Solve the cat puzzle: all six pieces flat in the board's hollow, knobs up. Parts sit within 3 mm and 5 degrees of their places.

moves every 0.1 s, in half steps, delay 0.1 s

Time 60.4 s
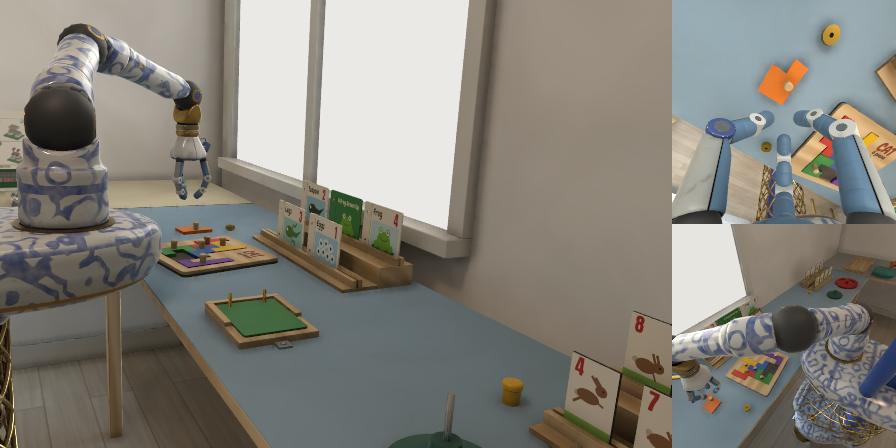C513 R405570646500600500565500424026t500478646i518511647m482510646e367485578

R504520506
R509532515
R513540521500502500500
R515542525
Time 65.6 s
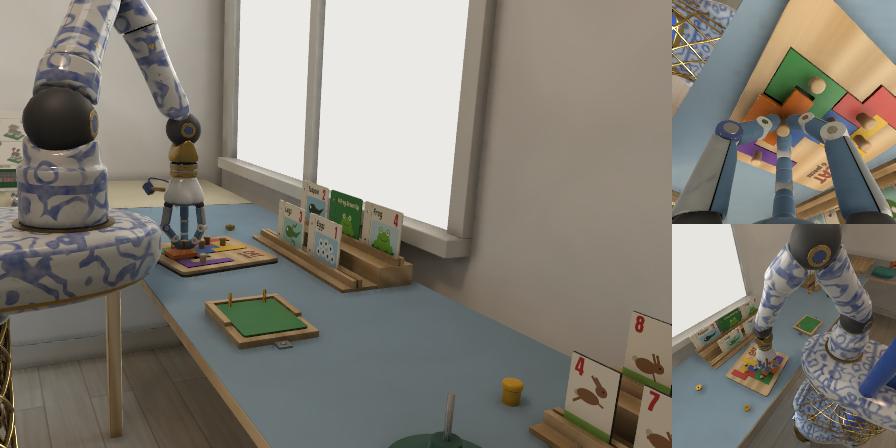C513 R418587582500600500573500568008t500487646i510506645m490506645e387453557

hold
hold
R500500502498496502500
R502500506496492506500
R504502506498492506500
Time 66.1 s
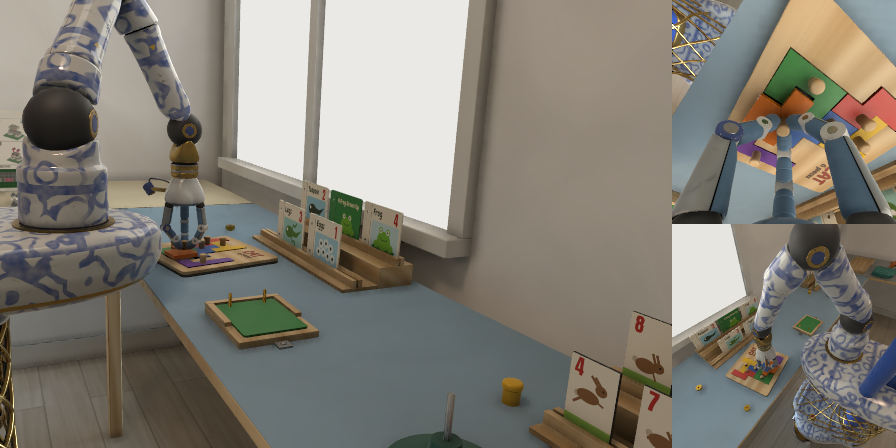C513 R418587583499600499572501570008t500487646i510506645m490506645e387454557

R504504502
R500506500
R500510500
R500510500
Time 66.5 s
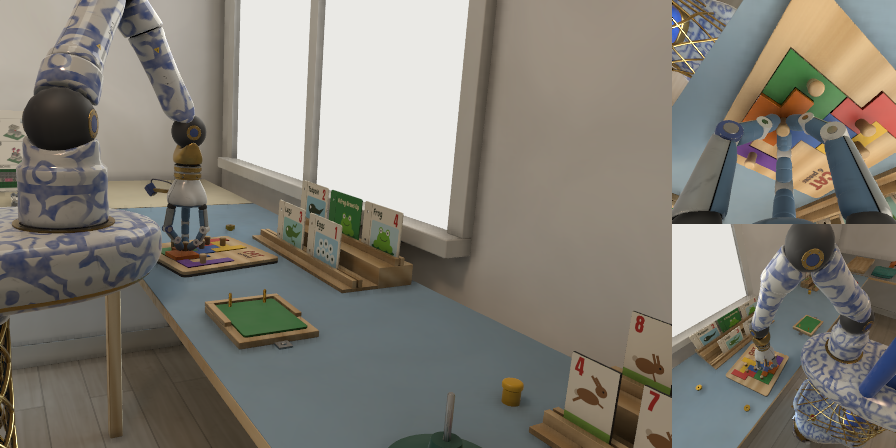C513 R418588583497600499570503571008t500487646i510506645m490506645e389455559

R500510500500498500500
R500508500
hold
hold
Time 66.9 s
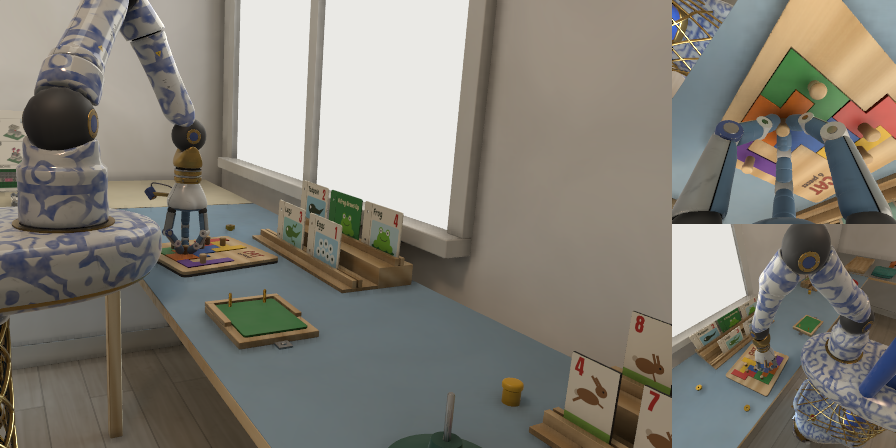C513 R418590583497600499569503572008t500486646i510505645m490506645e390456560

R500500500t500506497i493495496m506496497
R500498500t500501500i499500500m501500500
R500496500t500499500i501500500m499500500
Rt500499500i501501500m499501500
R500498498t500498499i501501499m499501499
Rt500498499i502501499m498501499
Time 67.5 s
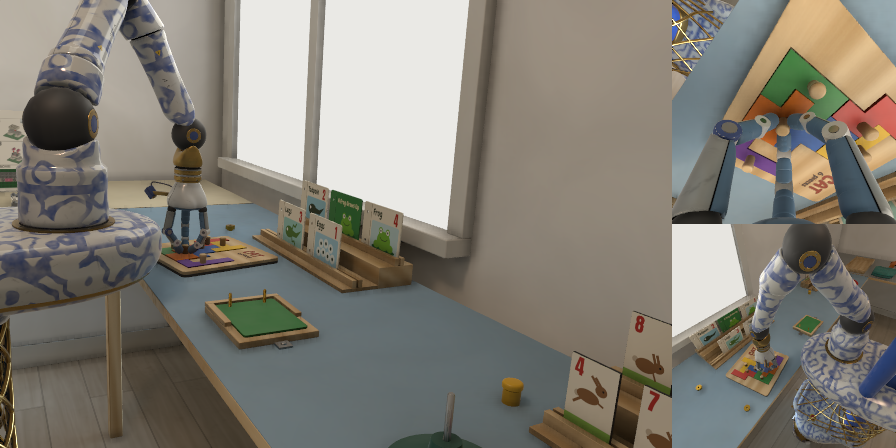C513 R418590583497600499569503572013t500484646i512507646m488507646e389456560

R500498500t500495500i506503500m495503500
R500496500t500495501i506503501m495503501
Rt500497501m496502501
R500496500
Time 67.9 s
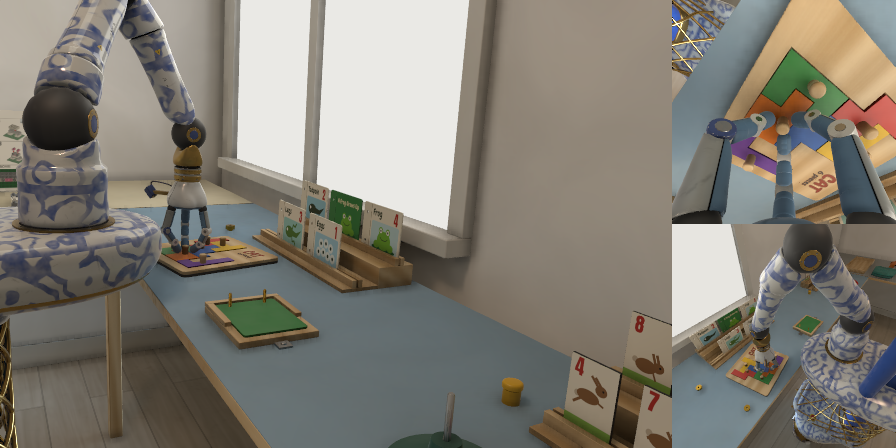C513 R418589583497600499569503572023t500479646i517509646m483510646e389455559

R500486500
R496472502m499501501
R481454509
R463438520i501501500
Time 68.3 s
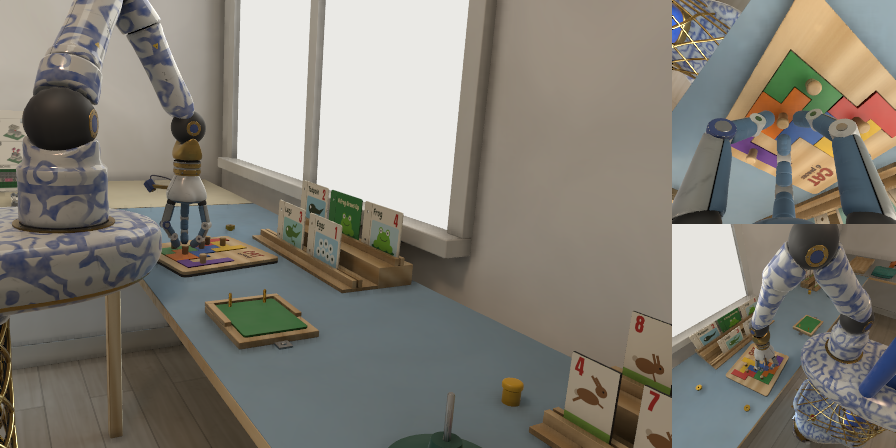C513 R417585584497600499569503572025t500479647i518510646m482510647e388454557

R434426534500500498500
R415418545502502496500e427470442
R419416541502502496500
R436420532500500498500
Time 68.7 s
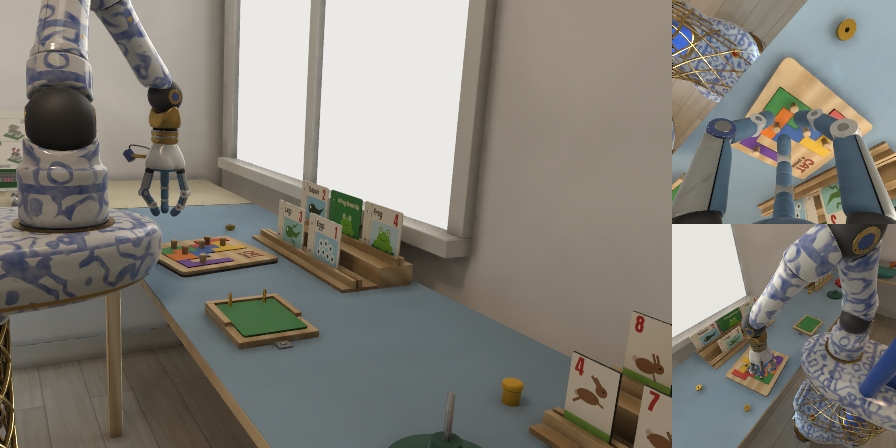C513 R402568591499600500570501572027t500479647i519511646m482511647e375446546

R463432520
R486446507500500500500
R496464502
R500482500
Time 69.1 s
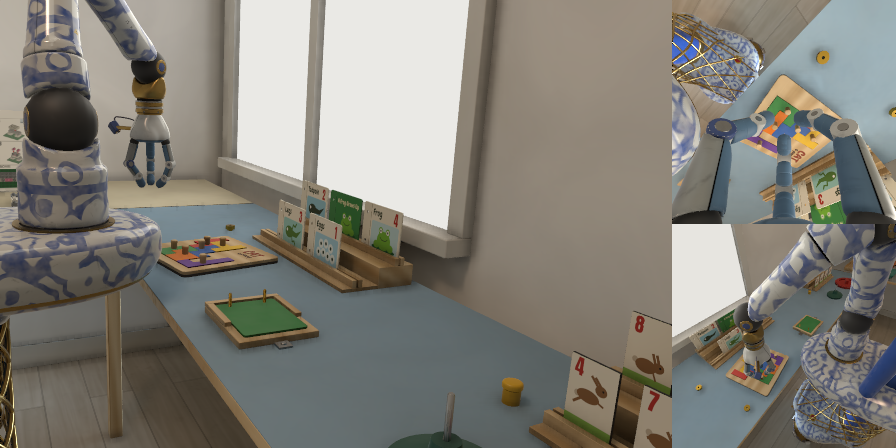C513 R396554594500600500570500572027t500479647i519511646m482511647e372442535

R500494502
hold
hold
hold
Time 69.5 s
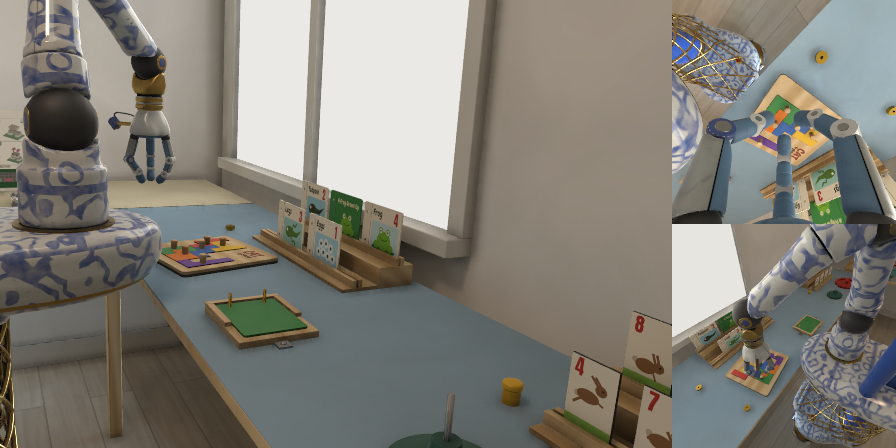C513 R396553594500600500570500572027t500479647i519511646m482511647e373441534

hold
hold
hold
hold
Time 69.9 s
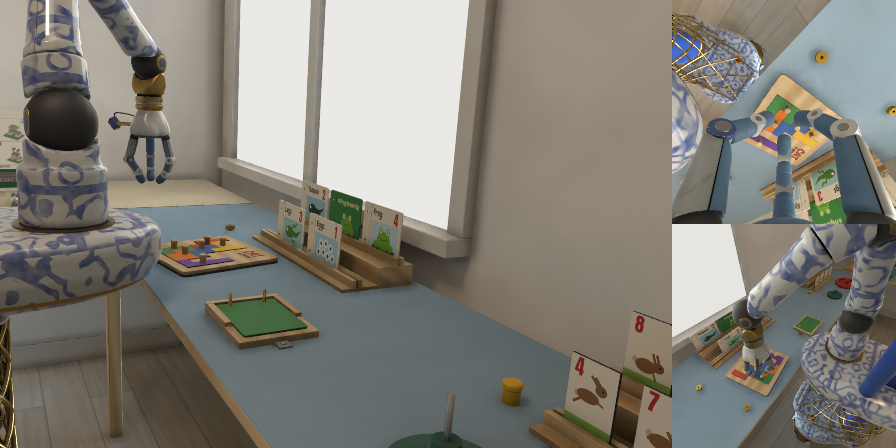C513 R396553594500600500570500572027t500479647i519511646m482511647e373441534

hold
hold
hold
hold
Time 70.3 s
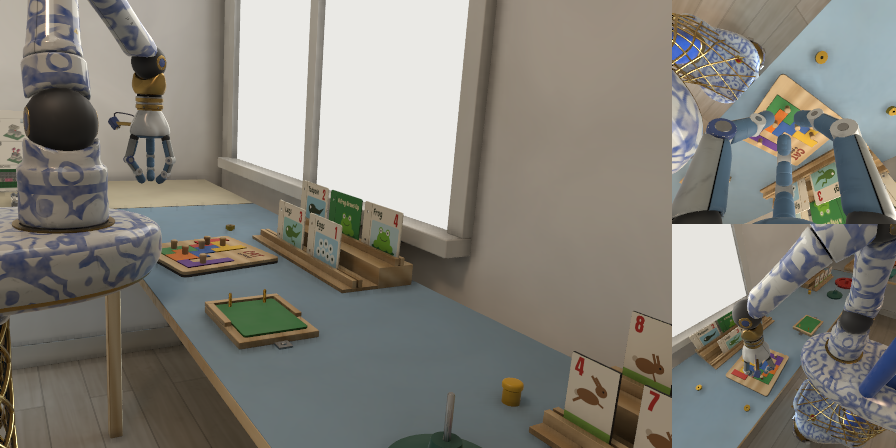C513 R396553594500600500570500572027t500479647i519511646m482511647e373441534

done
